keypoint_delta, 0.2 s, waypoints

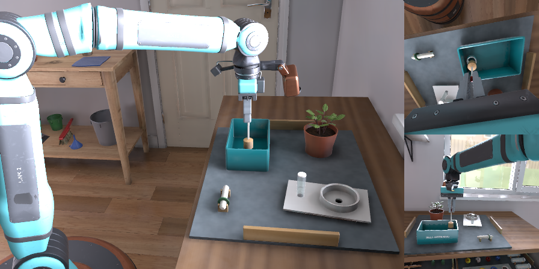R 100 464 940, 0 100 0, 9 0 100, 7. Camera 633, -3 48 88, 100 6 0

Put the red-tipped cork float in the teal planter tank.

R500513499499501495500501504
